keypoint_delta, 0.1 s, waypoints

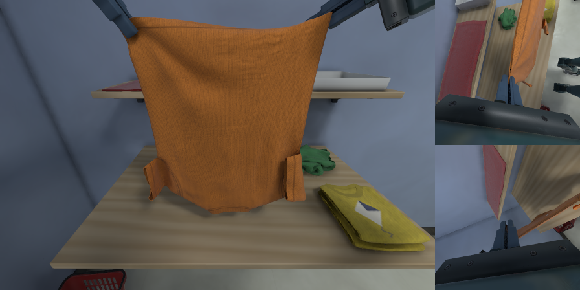R 154 -41 326, -62 50 61, 36 87 -34, 3. L -142 -42 328, 43 79 43, 0 47 -88, 3. Base. Head 0 28. Camera 1222, 0 47 88, 100 0 0

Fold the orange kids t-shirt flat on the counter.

R498501499500496503504503499 L501501500499498505499502497 B500500500 E500501
